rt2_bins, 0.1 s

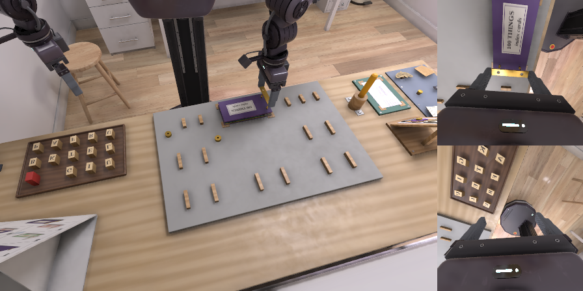R 349 -284 184, 0 0 -100, -76 -65 0, 110. L 325 280 79, 0 0 -100, -98 -22 0, 81. Base. Camera 871 122 629, -54 0 -84, 3 100 -2

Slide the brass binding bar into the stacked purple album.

0 128 128 128 128 128 128 0 127 128 123 128 128 128 78 128 128 128
